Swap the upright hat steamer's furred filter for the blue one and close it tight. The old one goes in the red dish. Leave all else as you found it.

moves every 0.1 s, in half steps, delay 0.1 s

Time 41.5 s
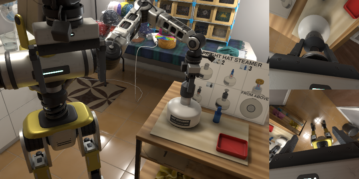C532 R471565351500600500409500459110e405534367 L567637469500600500506500400061e513563512

L500500500500388500500
L500500500500390500500
L500500500500390500500
L500500500500390500500
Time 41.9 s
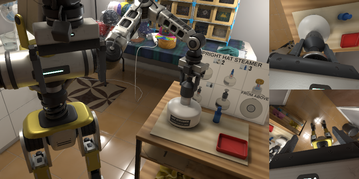C532 R471565351500600500409500459110e405534367 L567637469500600500584500445061e513555508

L500500500500390500500
L500500500500388500500
L500500500500388500500
L500500500500392500500
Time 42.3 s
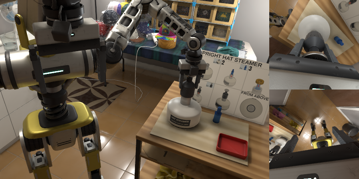C532 R471565351500600500409500459110e405534367 L567637469500600500597500525061e513548502

L500500500500426500500
hold
hold
L500500500500500500500
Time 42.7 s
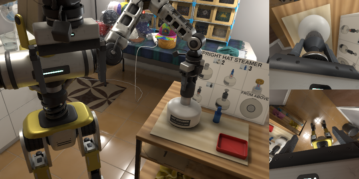C532 R471565351500600500409500459110e405534367 L567637469500600500578500563061e513545500

L500500500500500500512
hold
hold
hold
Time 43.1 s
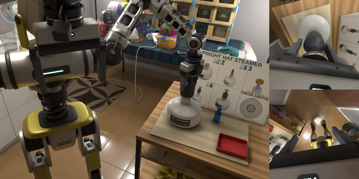C532 R471565351500600500409500459110e405534367 L567637469500600500578500563073e513545500

L500500500500502500500
L500500500500536500500
L500500500500582500500
L500502500500606500500
L500502500500610500500
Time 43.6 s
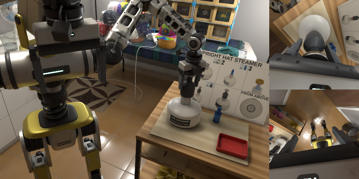C532 R471565351500600500409500459110e405534367 L567637468500600500598500519073e513550504

L500500500500610500500
L500500500500610500500
L500500500500610500500
L500500500500610500500
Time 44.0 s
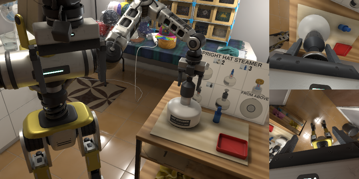C532 R471565351500600500409500459110e405534367 L567637468500600500586500449073e513555508

L500500500500610500500
L500500500500610500500
L500500500500610500500
L500500500502612500500
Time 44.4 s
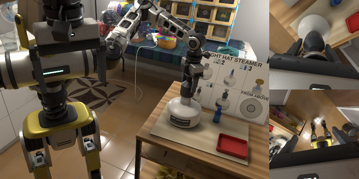C532 R471565351500600500409500459110e405534367 L567637468500600500511500401073e513562512

L500500500502612500500e502530512
L500500500500610500500
L500500500500610500500
L500500500500610500500
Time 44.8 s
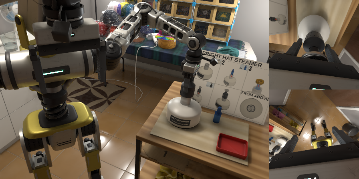C532 R471565351500600500409500459110e405534367 L567637469500600500434500424073e513568514

L500500500500610500500
L502500500500610500500
L502500500500610500500
L500500500500612500500
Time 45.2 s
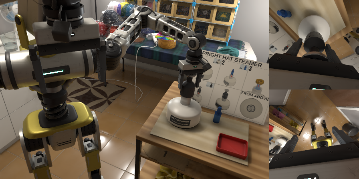C532 R471565351500600500409500459110e405534367 L567637468500600500400500497073e514572515

L498500500500612500500
L500500500500608500500e501520506
L500500500500574500500
hold
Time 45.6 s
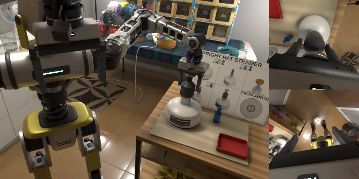C532 R471565351500600500409500459110e405534367 L567637468499600500423500564073e514575516

hold
L500500500500500498460
L500500500500500500460
L500500500500500500460
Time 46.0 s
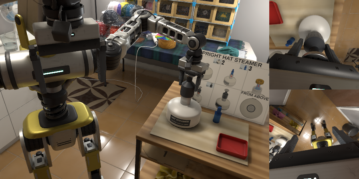C532 R471565351500600500409500459110e405534367 L567637469500600500424500566061e514575516

L502500500500500500490
L502500500500496500490
L502500500500462500490
L502500500500420500500
L502500500500396500500
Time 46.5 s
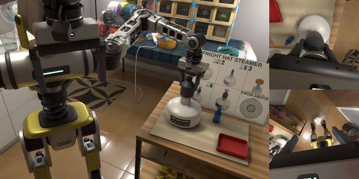C532 R471565351500600500409500459110e405534367 L567637469500600500413500550061e513574516

L500500500500388500500e499486496
L500500500500388500500
L500500500500388500500
L500500500500390500500
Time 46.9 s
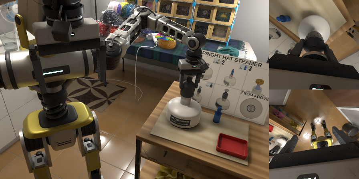C532 R471565351500600500409500459110e405534367 L567637469500600500404500471061e513570515

L500500500500390500500
L500500500500390500500
L500500500500388500500e499484494
L500500500500388500500
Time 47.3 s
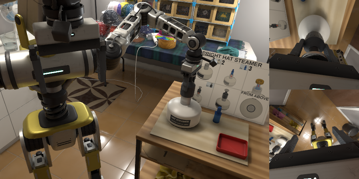C532 R471565351500600500409500459110e405534367 L567637469500600500456500410061e513565513

L500500500498390500500
L500500500498390500500
L500500500498388500500
L500500498498388500500
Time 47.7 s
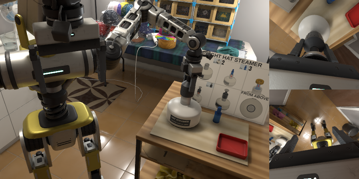C532 R471565351500600500409500459110e405534367 L567636469500600500537500407061e513560511

L500498498498390500500
L500498498498390500500
L500498498500390500500
L500496500500390500500
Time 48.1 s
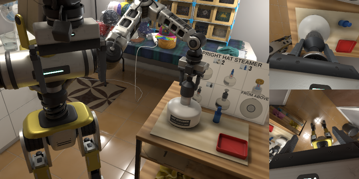C532 R471565351500600500409500459110e405534367 L567636469500600500589500454061e513555508

L500496500500390500500
L500496498500388500500e498472478
L500494498500392500500
L500496500500426500500
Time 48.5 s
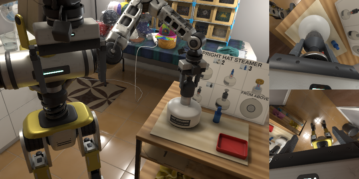C532 R471565351500600500409500459110e405534367 L567636469500600500594500535061e513549503

L500498500500470500500
hold
hold
hold
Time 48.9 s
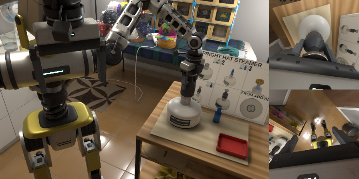C532 R471565351500600500409500459110e405534367 L567636468500600500577500563061e513546500

L500474500
L500450500
L498438500500504500500
L495440497500508500500
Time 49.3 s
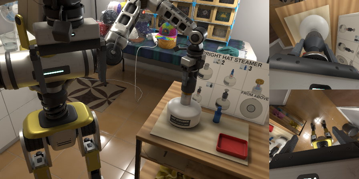C532 R471565351500600500409500459110e405534367 L567629468500600500578500563061e510545501

L485454485500514500500
L470474471500520500500e486502511
L455504458500528500500e497526527
L448528451500534500500e506530523
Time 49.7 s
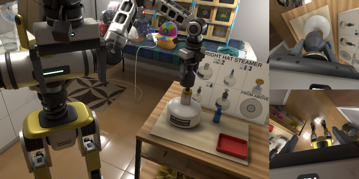C532 R471565351500600500409500459110e405534367 L561621463500600500587500550061e506545504

L450546448500538500500
L452556452500538500500
L455564458500538502500
L460570463498538502500
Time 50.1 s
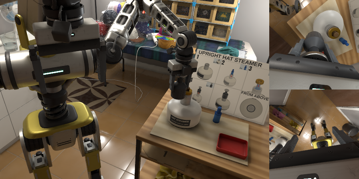C532 R471565351500600500409500459110e405534367 L552631453500600501596500527061e509548504

L467574467498538500500
L470578473500536500500
L475580476500536500500
L480582481498538500500
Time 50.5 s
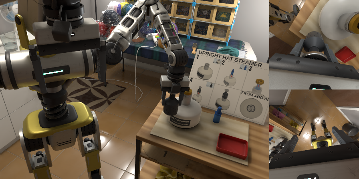C532 R471565351500600500409500459110e405534367 L545650446500600501600500496061e522553500

L488578488498536500500
L490570492500530500500
L495554495500524498500
L498540498500518498500
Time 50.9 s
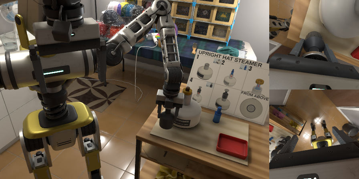C532 R471565351500600500409500459110e405534367 L543666444500600500596500473061e532561495

L500520500
hold
hold
L500512500
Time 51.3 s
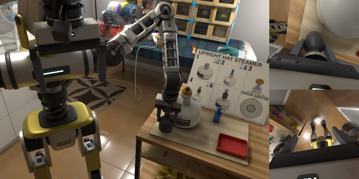C532 R471565351500600500409500459110e405534367 L543668444500600500595500469061e533562494

L500526500
L500526502
L500518502
L498510500
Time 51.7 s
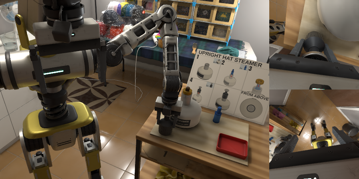C532 R471565351500600500409500459110e405534367 L543673444500600500595500469061e536565493

L500504500500500500519
hold
L500500500
hold
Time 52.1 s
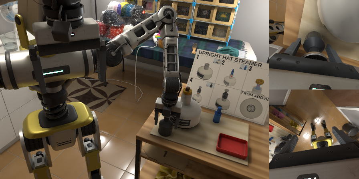C532 R471565351500600500409500459110e405534367 L543674444500600500595500469080e536566492

L500496500
L500476500
L500454500e475476517
L500434500e462466525
L500424500
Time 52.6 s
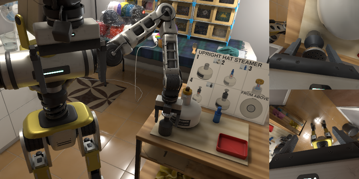C532 R471565351500600500409500459110e405534367 L543669444500600500595500469080e534563494

L500430500
L503438504
L515444514
L528448527500500500482
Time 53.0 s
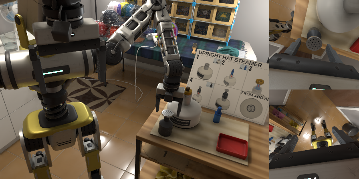C532 R471565351500600500409500459110e405534367 L543652445500600500595500469080e522554500

L545450542
L557448554
L562450560
L560454560
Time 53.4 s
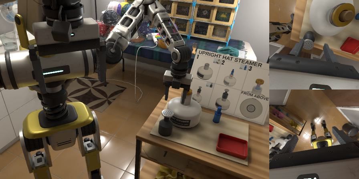C532 R471565351500600500409500459110e405534367 L553641455500600499595500469062e513552505

L555462555
L550468548e496510509
L540476537e501510506
L530482527e502506502
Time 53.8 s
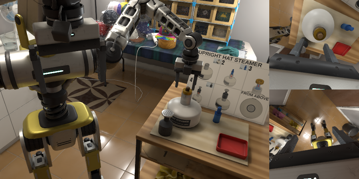C532 R471565351500600500409500459110e405534367 L564633466500600499595500469062e511553508

L517490515e502502500
Le502502500
hold
hold
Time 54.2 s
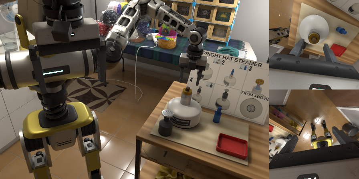C532 R471565351500600500409500459110e405534367 L567631469500600500595500469062e511554508

L500518500
L498536498
L498544498
L500540500
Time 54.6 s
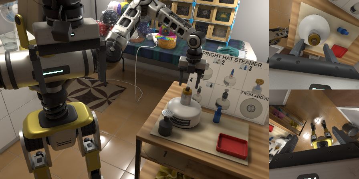C532 R471565351500600500409500459110e405534367 L567636468500600500595500469062e512554508

L500532500
L500522500
hold
L500502500
